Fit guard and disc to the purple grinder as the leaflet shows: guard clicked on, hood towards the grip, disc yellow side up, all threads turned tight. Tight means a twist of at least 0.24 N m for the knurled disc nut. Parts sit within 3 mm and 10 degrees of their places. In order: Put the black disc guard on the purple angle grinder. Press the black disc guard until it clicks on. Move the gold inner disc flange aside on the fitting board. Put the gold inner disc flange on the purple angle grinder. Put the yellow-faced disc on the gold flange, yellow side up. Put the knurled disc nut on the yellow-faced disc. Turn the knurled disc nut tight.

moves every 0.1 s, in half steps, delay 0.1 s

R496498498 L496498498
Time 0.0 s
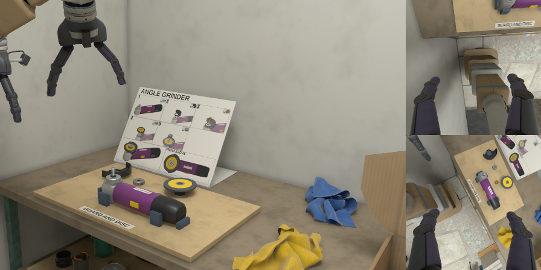C516 R437533476496593536590488542126t500426646i500574647e476457413 L374558509500600500581500441126t500575646i500426647e338467543

R496492498e509510509 L498492498e500504504
R496478500e518516518 L498478498e501504510
R498462500e520512526 L498464500e501496512
R498450500e519502528 L496452500e501486512
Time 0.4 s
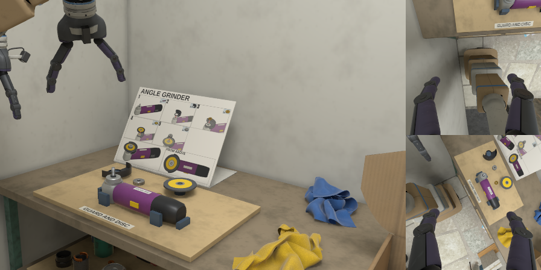C516 R437530476496593536590488542126t500426646i500574647e478459414 L374555509500600500581500441126t500575646i500426647e338467543

R496444500e514494527 L496444500e503478508
R496448498e508490527 L496448498e503478506
R496454498e506484522 L496456498e505482506
R496468498e505478514 L496468498e507488505
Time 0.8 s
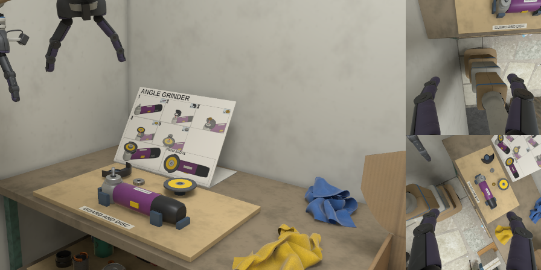C516 R437520476495593536590488542126t500426646i500574647e481458419 L374544509500600500581500441126t500575646i500426647e338463545

R496482500e503486508 L498482500
hold
hold
hold
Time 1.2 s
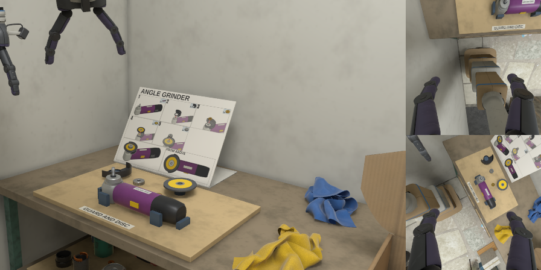C516 R437517476496593536590488542126t500426646i500574647e481455421 L374541509500600500581500441126t500575646i500426647e339461546

hold
B500499499
B501492493
B503480481
B505466468
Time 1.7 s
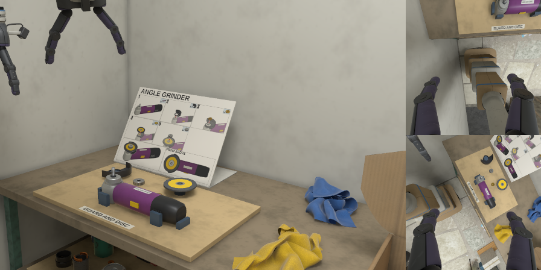C516 R437517475496593536590488541126t500426646i500574647e482454419 L375541509500600500580500440126t500575646i500426647e341461545

B507454458
B508445449
B508442445
B508441445
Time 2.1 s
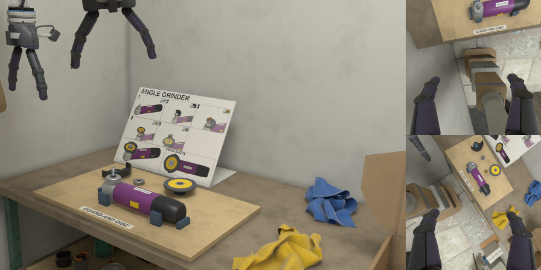C516 R458517456500593536595488530126t500426646i500574647e495455394 L400541497500600500573500431126t500575646i500426647e370461537

B507443448
L494498499 B506454457
R490496503 B505463466
B504478479
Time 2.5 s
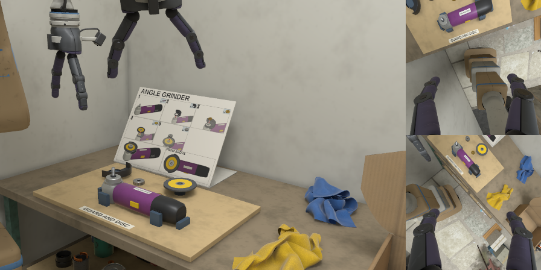C516 R481517426506593536598488514126t500426646i500574647e508454360 L430541475499600500561501420126t500575646i500426647e408461520

B502489490
B505489490
B511478479
B516466467
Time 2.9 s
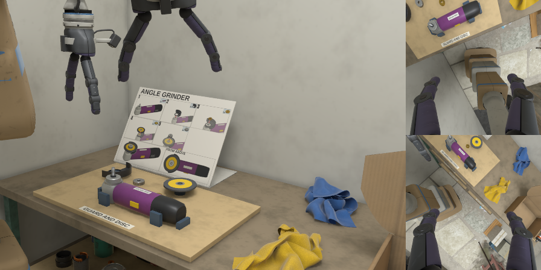C516 R484516421508593535599488511126t500426646i500574647e510454355 L435541472500600500558500418126t500575646i500426647e414461518

B520456458
B524449451
B526445447
B525446448
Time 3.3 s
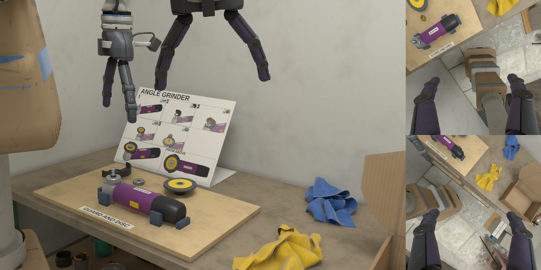C516 R506517395512593534599488497126t500426646i500574647e521455322 L464541453500600500546500411126t500575646i500426647e454461499

B522451453
B518459461
B514469471
B508483484
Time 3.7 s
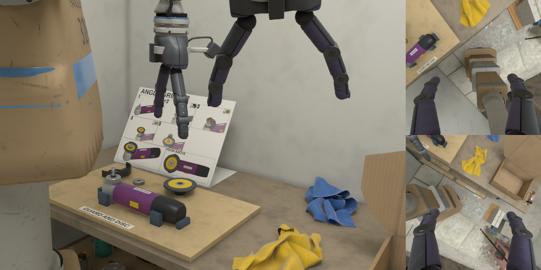C516 R520517370516593532598488484126t500426646i500574647e526454299 L487541432500600501534501406126t500575646i500426647e480461482

hold
hold
hold
hold
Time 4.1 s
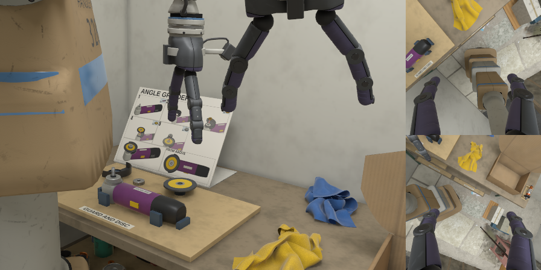C516 R521517367517593532598488483126t500426646i500574647e527454297 L489541431500600500532500405126t500575646i500426647e482461481

hold
hold
hold
hold
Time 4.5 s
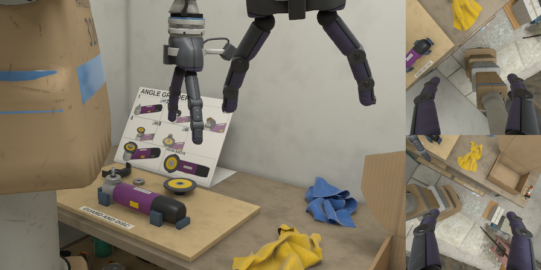C516 R522517367517593532598488483126t500426646i500574647e527455296 L489541430500600500532500405126t500575646i500426647e482461480

hold
L496498496498498500500
L497500486494494501500
L496500474488488503500
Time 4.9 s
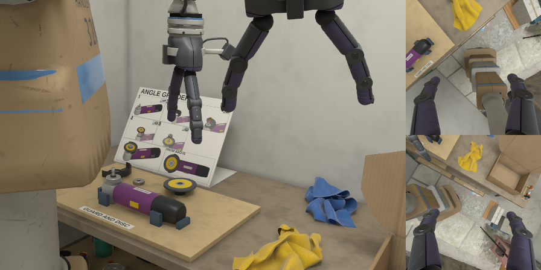C516 R522517367517593532598488483126t500426646i500574647e527455296 L489541429500600499534499406126t500575646i500426647e482462480

L495500464482480504500e503530512
L494498450474472506500e503544514
L495496440469466511500e504556518
L496490432463458515500e500564520
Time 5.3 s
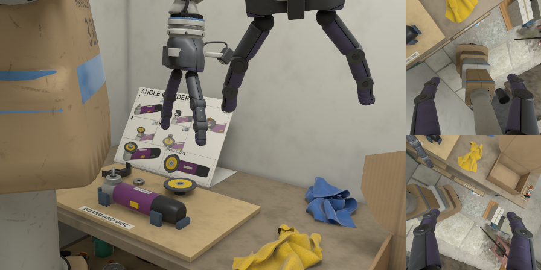C516 R522517367517593532598488483126t500426646i500574647e527455296 L489542422498599487546490412126t500575646i500426647e482467482

L500484428460450520500e494570519
L505476425456442524500e494580521
L514468430453434530500e486584523
L525462438449428541500e478596522
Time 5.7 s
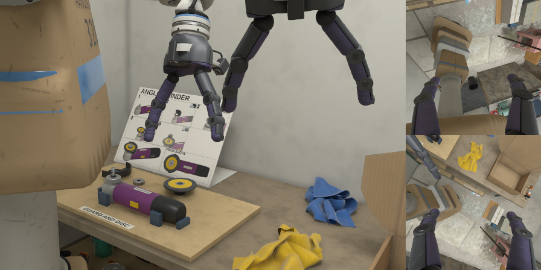C516 R522517367517593532598488483126t500426646i500574647e527455296 L489538405494591458576477439126t500575646i500426647e482481485

L538456450448420549500e468602523
L549456467447416559500e458606522
L563460488446412565500e448604521
L576470515443408575500e433610518
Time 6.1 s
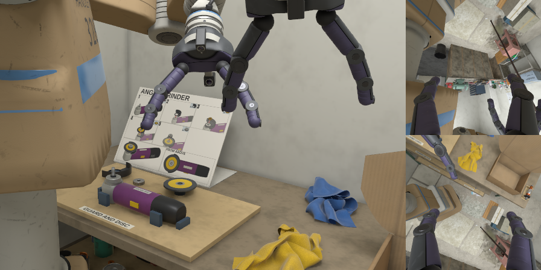C516 R522517367517593532598488483126t500426646i500574647e527455296 L498529394500568426600497497126t500575646i500426647e476501489

L584486545441406582500e421606515
L587506575440406588500e411600512
L584530603440406590500e400592507
L576556630436402594500e390584504
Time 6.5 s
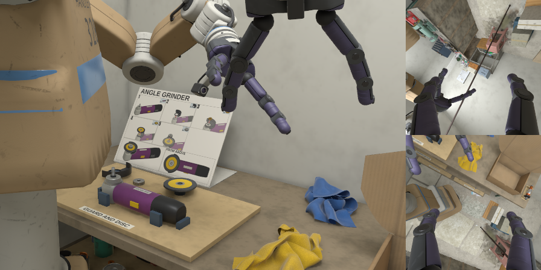C516 R522517367517593532598488483126t500426646i500574647e527455296 L519526404530537412556568547126t500575646i500426647e456527493

L558582655434402596500e382572501
L532604674436404592500e379556499
L505624690436402590500e375544497
L474634697439400584500e375530495
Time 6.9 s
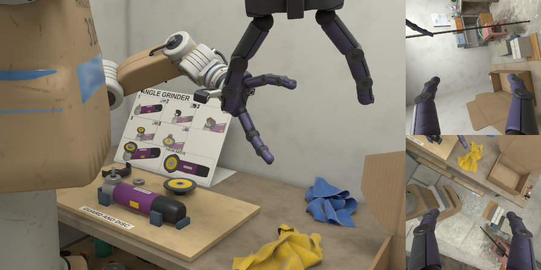C516 R522517367517593532598488483126t500426646i500574647e527455296 L530542433561531427478595522126t500575646i500426647e437538493

R498498498 L442640704441398578500e375516493
L414638707446398569500e383502492
L391630713447392563500e391492494
L371620718451382557500e399484497
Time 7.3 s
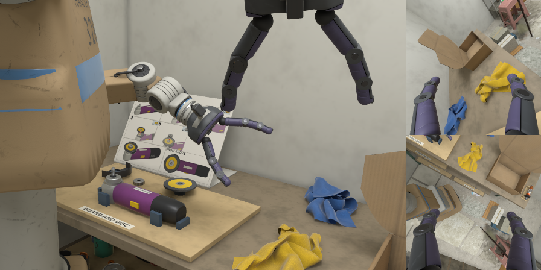C516 R522517367517593532598488483126t500426646i500574647e527455296 L517575483580551468441556441126t500575646i500426647e405540492

L357600714458380546500e413476498
L344580703467382535500e423472497
L338556681476390524500e434470498
L336536661484396518500e442470499
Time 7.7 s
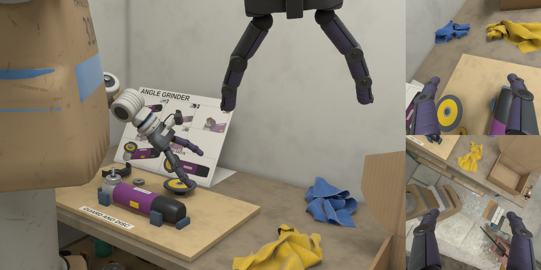C516 R522517367517593532598488483126t500426646i500574647e527455296 L485596529568572514500519402126t500575646i500426647e388534492

L342518639491406511500e452472498
L356504617497418506500e460474500
L370492596500430504500e468476501
L390486576504442502500e474480500
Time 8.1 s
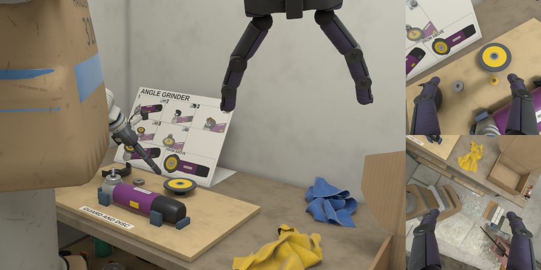C516 R522517367517593532598488483126t500426646i500574647e527455296 L456600555546578542554513417126t500575646i500426647e380529493

L411486558504454500500e480484500
L437486540504468500500e488488501
L460488524504478500500e494492501
L483492508
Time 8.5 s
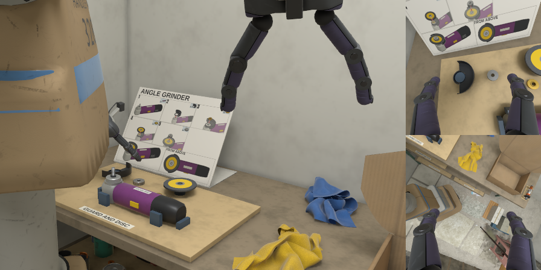C516 R522517367517593532598488483126t500426646i500574647e527455296 L436598569529577556579514440126t500575646i500426647e376525493

hold
hold
hold
hold
hold
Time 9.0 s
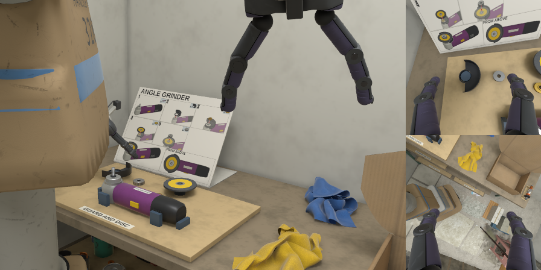C516 R522517367517593532598488483126t500426646i500574647e527455296 L434597571526577558581515444126t500575646i500426647e375525493

L500494496
L499494494
hold
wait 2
L500500500t500489500i500511500
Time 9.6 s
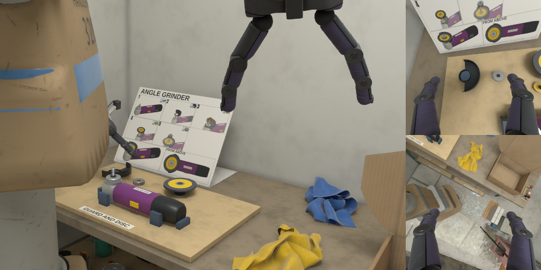C516 R522517367517593532598488483126t500426646i500574647e527455296 L434597570526577558581515444126t500575646i500426647e375525492

L502504502t500488500i500512500
L504508502t500489500i500511500
L506512503t500493499i500510499
L507514505t500494500i500511500
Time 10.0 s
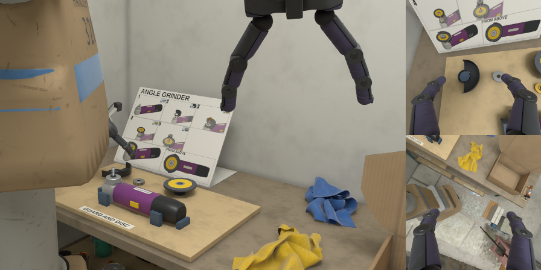C516 R522517367517593532598488483126t500426646i500574647e527455296 L435599571526577558581515444106t500561646i500439647e376525493

L507516505t500495500i500511500
L509520505t500494500i500512500
L509520505t500493500i500512500
L509520507t500492500i500512500
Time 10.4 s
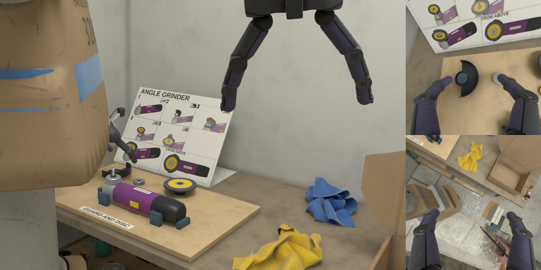C516 R522517367517593532598488483126t500426646i500574647e527455296 L436604573526577558581515444084t500554646i500453647e380528494

L509522507t500492500i500512500
L509520505t500492500i500512500
L506516503t500492500i500512500
L506514503t500492500i500512500
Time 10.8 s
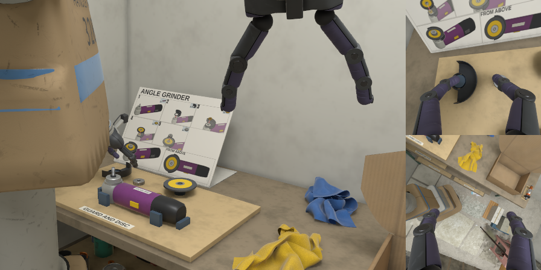C516 R522517367517593532598488483126t500426646i500574647e527455296 L439609575526577558581515444057t500542646i500469647e386531495

L504514502t500489500i500505500
L502512500t500488500i500505500
L500508500500498500500t500488500i500504500
L500508500t500497500i500503500
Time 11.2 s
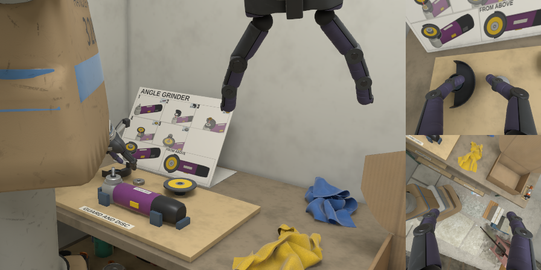C516 R522517367517593532598488483126t500426646i500574647e527455296 L440612576526577558581515444038t500530646i500476647e388532495

L500508498t500492497i500515495
L500508498t500495500i500501500
L500508498t500491498i500511497
L498506498t500499501i500494502
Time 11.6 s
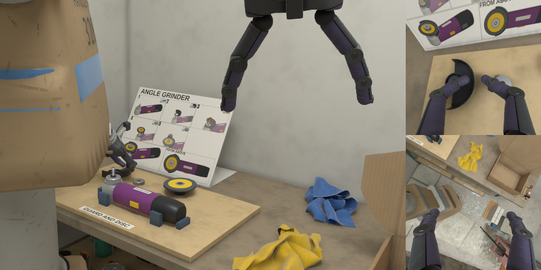C516 R522517367517593532598488483126t500426646i500574647e527455296 L440615576526577558582515444022t500522645i500484645e391533495

L500506498
L498508498
L498508498
L500506498
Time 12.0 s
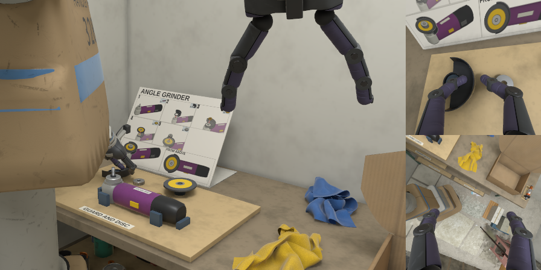C516 R522517367517593532598488483126t500426646i500574647e527455296 L440618576526577558582515444026t500522646i500480646e393534495

L500506498
hold
hold
hold
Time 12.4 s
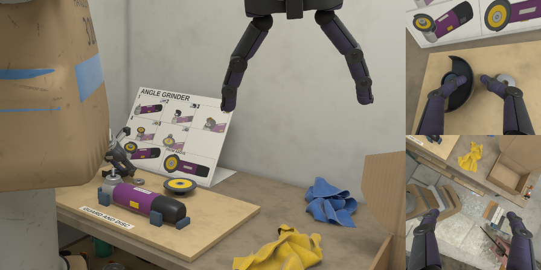C516 R522517367517593532598488483126t500426646i500574647e527455296 L440619576526577558582515444026t500522646i500479646e394535495

Lt500496500i500505500
hold
Lt500496500i500505500
Lt500496500i500505500
Lt500496500i500505500
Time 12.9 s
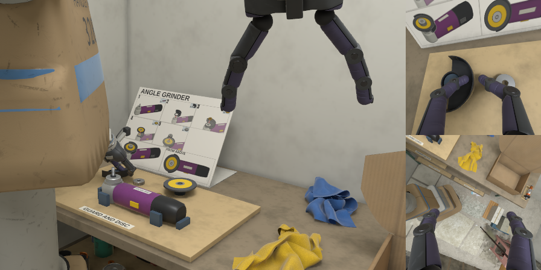C516 R522517367517593532598488483126t500426646i500574647e527455296 L440619576526577558582515444017t500517646i500484647e394535495

Lt500496500i500505500
Lt500496500i500505500
Lt500496500i500505500
Lt500496500i500505500
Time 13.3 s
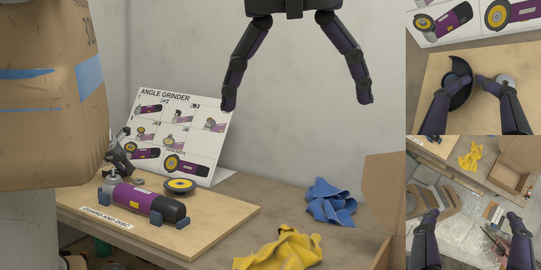C516 R522517367517593532598488483126t500426646i500574647e527455296 L440619576526577558582515444004t500511646i500491647e394535495

Lt500496500i500505500
Lt500496500i500504500
Lt500495498i500509496
Lt500484491i500525485
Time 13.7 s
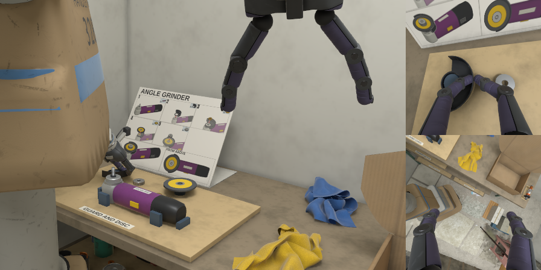C516 R522517367517593532598488483126t500426646i500574647e527455296 L440619576526577558582515444000t500509646i500494647e394535495

Lt500474483i500537471
L500486496t500472481i500539468
L500470496t500473482i500540469e478488504
L501456486e464482501
